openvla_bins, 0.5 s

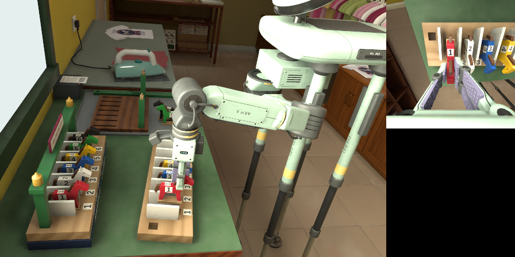R -34 138 840, -10 86 51, 0 -51 86, 14. Base. Camera 1524, 10 -86 -50

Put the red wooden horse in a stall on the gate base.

125 153 142 128 128 128 14 128 128 128
